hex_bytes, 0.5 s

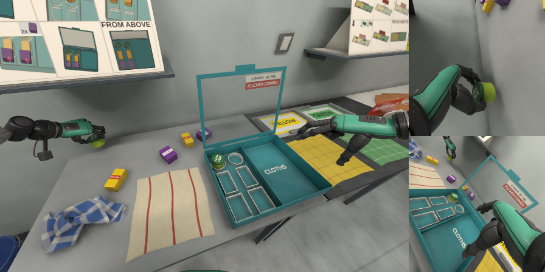R 328 280 270, -20 97 16, -74 -25 63, 96, tips 15 -12 123, 23 106 124, 6 106 125, -10 40 66, -21 39 60. L -500 413 459, -21 86 46, -81 11 -58, 47, tips 15 -16 124, 24 -76 125, 6 -80 125, -10 -42 57, -22 -41 52. Base. Head 0 33. Camera 491, 0 65 76, 100 0 0

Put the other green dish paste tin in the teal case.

800800800800800800000800800800800800800800800800800800800800800800BA440D5B88B8830958AA9800800800800800800800800800800800800800800800800800800800800
